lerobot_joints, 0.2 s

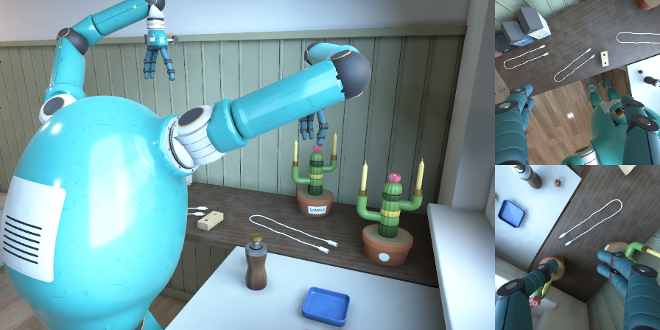R joints 138 94 -102 103 114 -95 -10, 446 -358 1085, 1 0 -100, 71 70 1, 59, tips 0 -38 146, 12 38 146, -12 38 147. L joints 151 71 -87 91 -49 111 -47, 400 186 1256, 0 0 -100, -28 -96 0, 126, tips 0 75 145, 12 -74 147, -12 -74 147. Torso joints 435. Base. Camera -544 -682 1319, 83 46 -30, 48 -87 -1
{"right_j1.pos": 137.7, "right_j2.pos": 93.8, "right_j3.pos": -102.4, "right_j4.pos": 103.1, "right_j5.pos": 113.8, "right_j6.pos": -94.5, "right_j7.pos": -9.9, "right_grip.pos": 47, "right_thumb_x.pos": 0.0, "right_thumb_y.pos": -38.3, "right_thumb_z.pos": 145.6, "right_index_x.pos": 11.5, "right_index_y.pos": 37.5, "right_index_z.pos": 146.5, "right_middle_x.pos": -11.5, "right_middle_y.pos": 37.5, "right_middle_z.pos": 146.6, "left_j1.pos": 151.2, "left_j2.pos": 70.5, "left_j3.pos": -86.9, "left_j4.pos": 91.2, "left_j5.pos": -49.4, "left_j6.pos": 111.4, "left_j7.pos": -47.5, "left_grip.pos": 100, "left_thumb_x.pos": 0.0, "left_thumb_y.pos": 75.1, "left_thumb_z.pos": 145.4, "left_index_x.pos": 11.5, "left_index_y.pos": -74.1, "left_index_z.pos": 146.5, "left_middle_x.pos": -11.5, "left_middle_y.pos": -74.1, "left_middle_z.pos": 146.5, "t1.pos": 434.9, "forward.pos": 0.0, "left.pos": 0.0, "turn_left.pos": 0.0}

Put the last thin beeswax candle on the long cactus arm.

{"right_j1.pos": 137.3, "right_j2.pos": 91.4, "right_j3.pos": -101.2, "right_j4.pos": 104.9, "right_j5.pos": 115.2, "right_j6.pos": -93.7, "right_j7.pos": -5.7, "right_grip.pos": 53, "right_thumb_x.pos": 0.0, "right_thumb_y.pos": -42.3, "right_thumb_z.pos": 145.6, "right_index_x.pos": 11.5, "right_index_y.pos": 42.1, "right_index_z.pos": 146.5, "right_middle_x.pos": -11.5, "right_middle_y.pos": 42.1, "right_middle_z.pos": 146.6, "left_j1.pos": 151.2, "left_j2.pos": 70.5, "left_j3.pos": -86.9, "left_j4.pos": 91.3, "left_j5.pos": -49.4, "left_j6.pos": 111.4, "left_j7.pos": -47.5, "left_grip.pos": 100, "left_thumb_x.pos": 0.0, "left_thumb_y.pos": 75.1, "left_thumb_z.pos": 145.4, "left_index_x.pos": 11.5, "left_index_y.pos": -74.1, "left_index_z.pos": 146.5, "left_middle_x.pos": -11.5, "left_middle_y.pos": -74.1, "left_middle_z.pos": 146.5, "t1.pos": 435.0, "forward.pos": 0.1, "left.pos": 0.0, "turn_left.pos": 0.0}
